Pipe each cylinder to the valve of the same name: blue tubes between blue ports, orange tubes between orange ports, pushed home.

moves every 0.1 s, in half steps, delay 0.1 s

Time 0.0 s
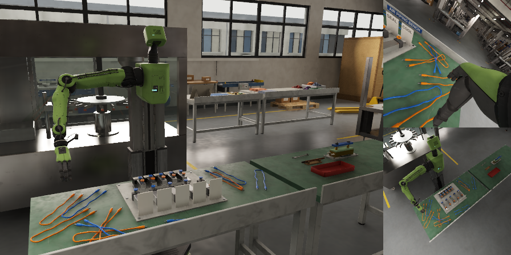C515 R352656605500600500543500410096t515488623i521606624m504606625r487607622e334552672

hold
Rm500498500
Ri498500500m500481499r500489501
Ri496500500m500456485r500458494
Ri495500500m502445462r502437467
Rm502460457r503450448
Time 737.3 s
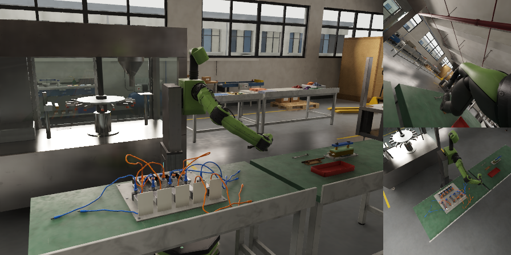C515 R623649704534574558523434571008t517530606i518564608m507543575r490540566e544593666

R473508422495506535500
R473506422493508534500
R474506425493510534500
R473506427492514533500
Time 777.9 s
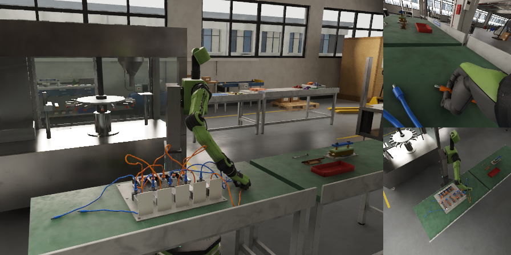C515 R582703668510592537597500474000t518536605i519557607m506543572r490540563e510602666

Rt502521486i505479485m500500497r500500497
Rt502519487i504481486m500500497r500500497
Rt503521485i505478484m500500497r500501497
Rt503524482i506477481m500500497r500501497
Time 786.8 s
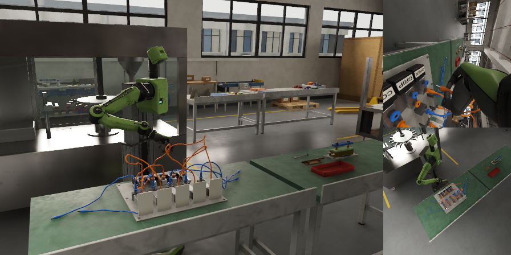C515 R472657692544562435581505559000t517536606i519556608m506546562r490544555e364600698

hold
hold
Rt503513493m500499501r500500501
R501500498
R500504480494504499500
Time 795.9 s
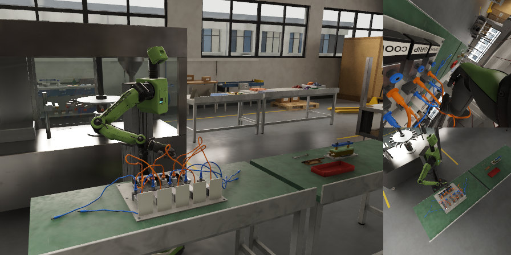C515 R477659681564520426568529567011t518529606i518566608m506544574r490540566e362617711

R501480503489494515500
R499486502491494509500
hold
R500498500497500501500
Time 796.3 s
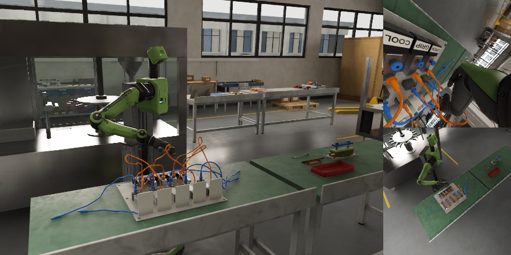C515 R477656681566520427563539568011t518529606i518566608m506544574r490540566e363610705

hold
hold
hold
B500500505
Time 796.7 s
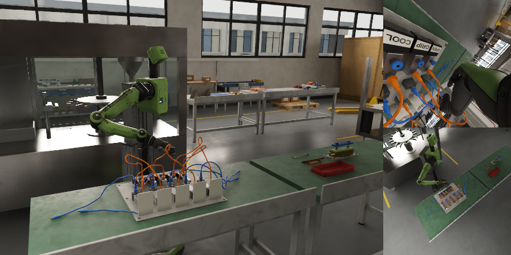C515 R477656681565520427563539567011t518529606i518566608m506544574r490540566e362610706

B501500513
B501500523
R504500502 B502500532
B502500541
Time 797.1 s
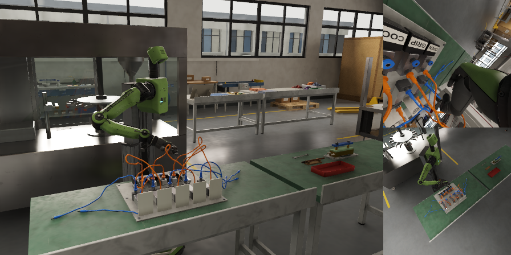C515 R483656683569520430560539570011t518529606i518566608m506544574r490540566e366610703

B502500549
B503500556
B503500562
B503500567
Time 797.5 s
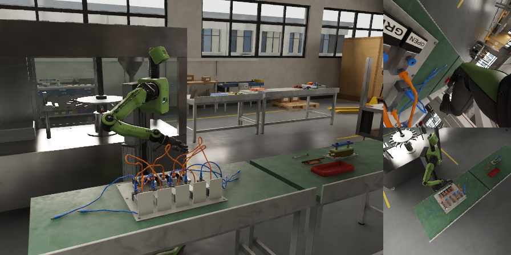C515 R505656695580520444546539580011t518529606i518566608m506544574r490540566e388611692

B504500572
B504500576
B504500579
B504500580
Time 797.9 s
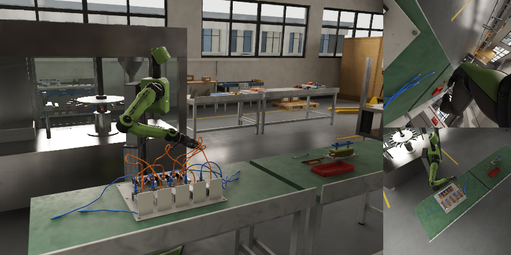C515 R529656714591520464526539588011t518529606i518566608m506544574r490540566e416611685

R499498502 B504500580
B504500580
B504500578
B504500574
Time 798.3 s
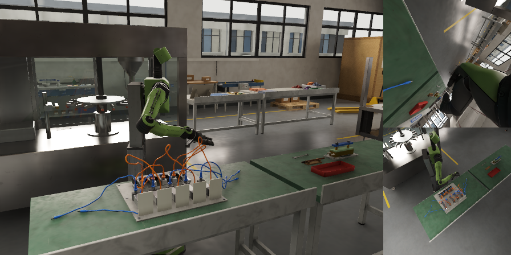C515 R548656740597520487504540592011t518529606i518566608m506544574r490540566e446611685

B504500571
B503500566
B503500559
B503500552
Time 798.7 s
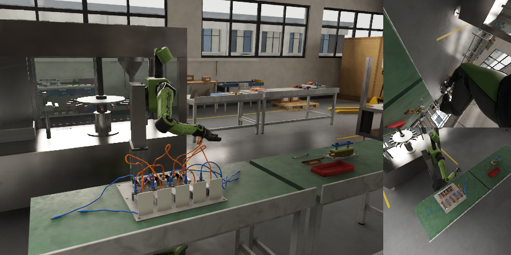C515 R560656766598520507486540591011t518529606i518566608m506544574r490540566e471611690

B502500545
B502500537
R498500499 B502500528
B501500518
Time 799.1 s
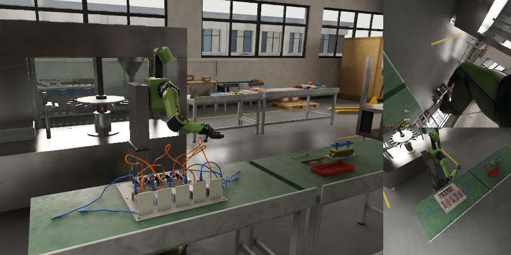C515 R564656780596520517476540589011t518529606i518566608m506544574r490540566e482611694

R501500498 B500500509
R499500497
hold
hold
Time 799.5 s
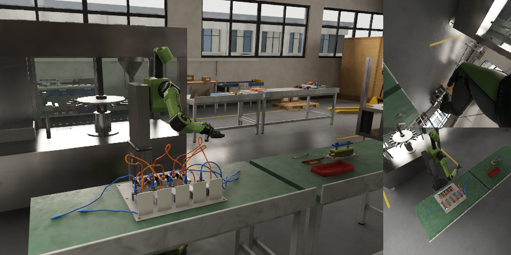C515 R564656783596520520474539588011t518529606i518566608m506544574r490540566e486610696

hold
Ri500499500
R506504496505496504500t500502500i500498499
R516506489510492511500t501506498i501494497m500500498r500500498
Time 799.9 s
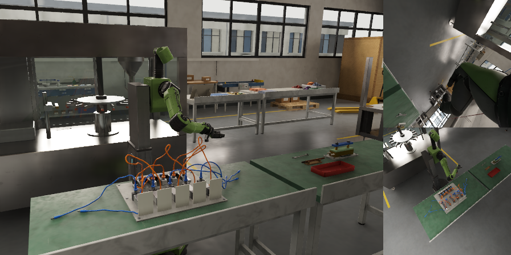C515 R565656782596521521472538588010t518529606i518565608m506544574r490540566e487609696

R523510482514488517500t500502499i500497499m500500501r501500500
R527510475516486523500t500499501i500501501m500500501r500500501
R525508469516486529500i499503502
R522504466515486531500
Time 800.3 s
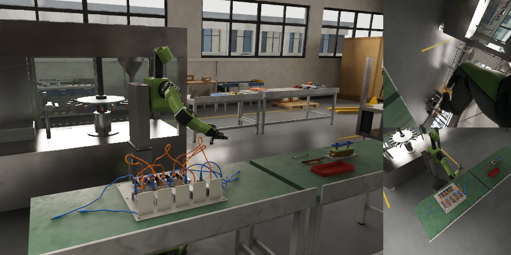C515 R569658778590531532461524589007t518531606i518563607m506543574r490540566e494601694

R519502462512490532500
R516500459511492535500
R512498457508494536500
R511496457506496536500
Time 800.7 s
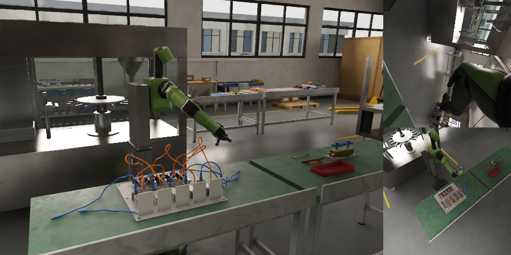C515 R573660769574551543449502586009t518530607i518564608m506544574r490540566e505586695

R509496456506498536500
R507494455503502537500
R504494451503504538500
R502496451501506538500
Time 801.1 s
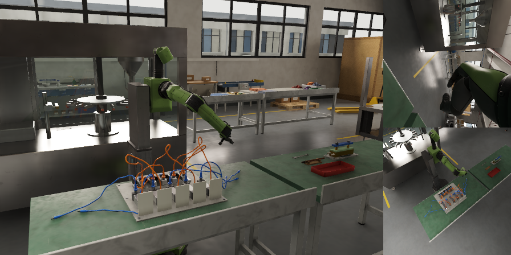C515 R574659760560567545451487586009t518530607i518564608m506544574r490540566e510581696

R501496452499508537500
R501494452500510535500
R500496450498512534500
R499496449495514535500
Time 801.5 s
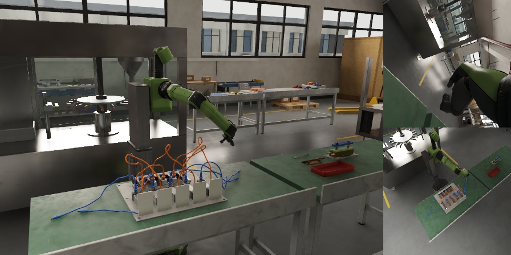C515 R573659747540582541464473589009t518530607i518564608m506544574r490540566e514576698

R499498449495516535500
R498498451494516532500
R498498451495518531500
R497500453495520531500
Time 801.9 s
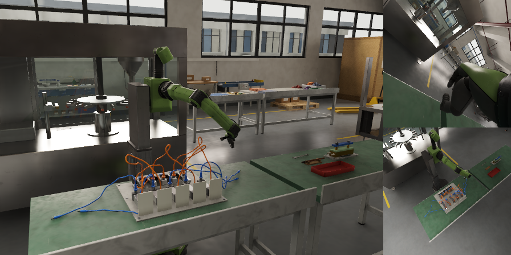C515 R572659737524590535480469593009t518530607i518564608m506544574r490540566e515575699

R497502453493522530500
R497502453493522530500
R495504456494524528500
R495506458493526525500
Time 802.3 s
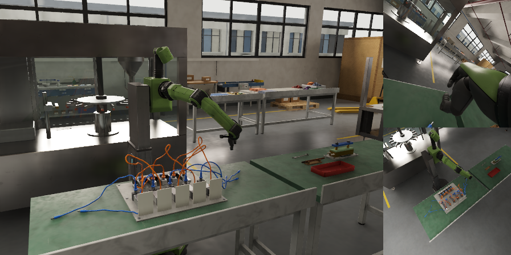C515 R571659726508596528504471596009t518530607i518564608m506544574r490540566e516574700

R494508460493526525500
R493510462494528524500
R495514463495528522500
R496518465495530522500
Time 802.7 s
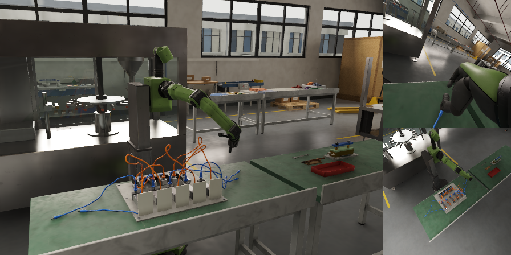C515 R568662716494597523531479593009t518530607i518564608m506544574r490540566e515575699

R494522469496532520500
R493522471496532518500
R493522473494532517500
R494526475494532517500
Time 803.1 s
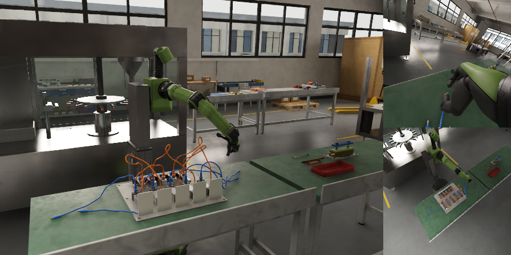C515 R567666710485596523555489582009t518530607i518564608m506544574r490540566e513578698

R493528477495534515500
R493530477496534514500
R494532480497534512500
R493532482497536512500
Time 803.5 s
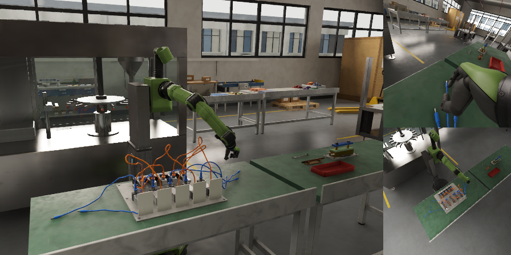C515 R565673705481595525576498565009t518530607i518564608m506544574r490540566e509581696

R493532482498536510500
R493534482496536509500
R494534484496536509500
R491534485499536508500
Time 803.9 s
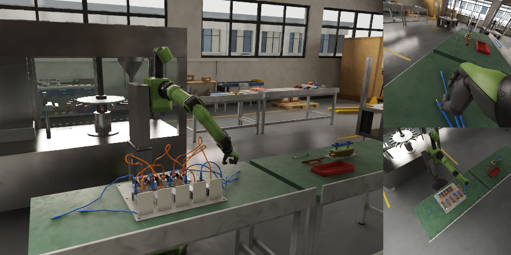C515 R563679701481594528589505545009t518530607i518564608m506544574r490540566e506583695

R491532485498536505500
R493532486498536505500
R492532488498536505500
R490532487499536506500
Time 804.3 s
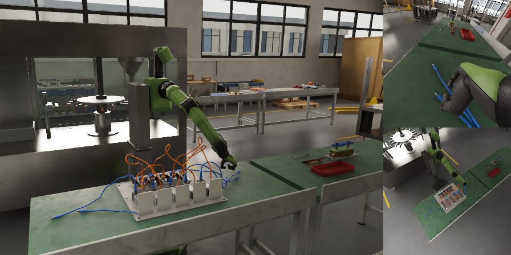C515 R562687698484593532598510519009t518530607i518564608m506544574r490540566e502586693

R492526488498534504500
R493522490498528504500
R496512494499516502500
hold
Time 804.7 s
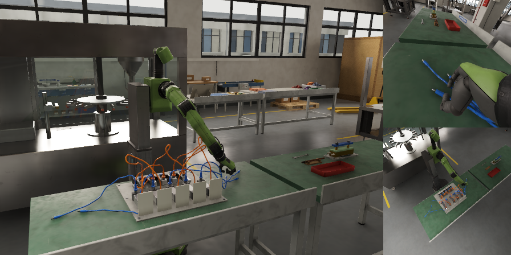C515 R560692696489593535599513496009t518530607i518564608m506544574r490540566e498589692

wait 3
R499500502
hold
R499500502
hold
hold
R498504499500506500500
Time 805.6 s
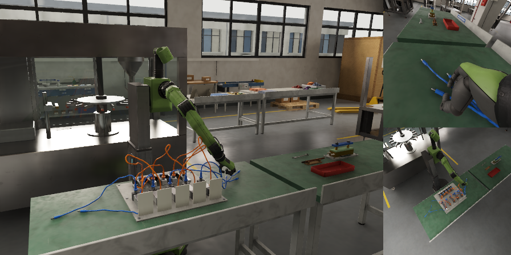C515 R560692696489593535599513495009t518530607i518564608m506544574r490540566e498589692

R497506497500510500500
R499504497500508500500
hold
hold
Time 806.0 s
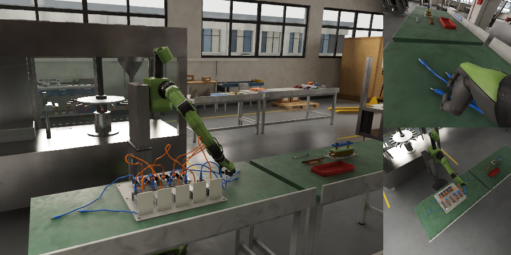C515 R560693695491593535599513490009t518530607i518564608m506544574r490540566e497589692

R510486502503492499500
R521468503507486499500
R533448504510478498500
R541432507512472497500
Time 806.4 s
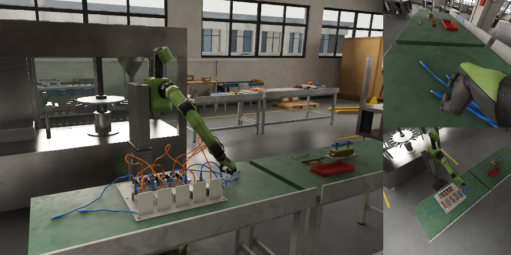C515 R563689696489592538599513498009t518530607i518564608m506544574r490540566e500587693

R545420507513472495500
R550412507510472493500
R556414507504476491500
R564422509499484487500
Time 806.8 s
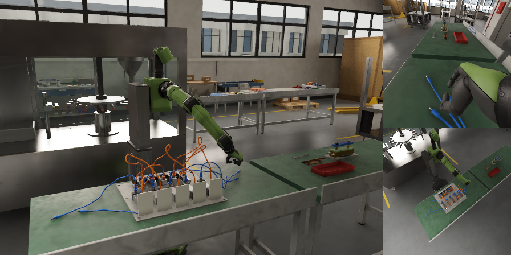C515 R572673697484589542598509518009t518530607i518564608m506544574r490540566e507583695

R573446508490498483500
R578470506482510481500
R572488506482518481500
R561496505482522481500
